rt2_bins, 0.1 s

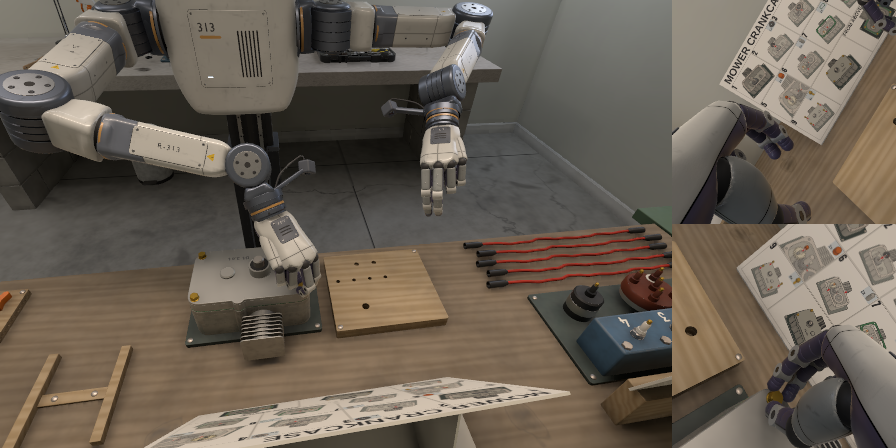R 561 100 116, 4 2 -100, 87 50 4, 7, tips 16 37 123, 24 59 125, 6 57 124, -10 42 60, -22 41 54. L 489 360 219, 32 10 -94, -86 44 -25, 50, tips 15 -15 124, 24 -79 126, 6 -79 125, -10 -40 66, -21 -39 60. Base. Camera 991 80 604, -76 14 -63, 16 99 3

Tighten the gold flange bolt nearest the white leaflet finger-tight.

0 128 128 128 128 128 128 207 128 128 128 128 128 128 128 128 128 129 127 129 128 128 128 128 128 128 128 128 128 123 128 128 128 128 128 128 128 128 128 128 128 128 128 128 128 128 128 128
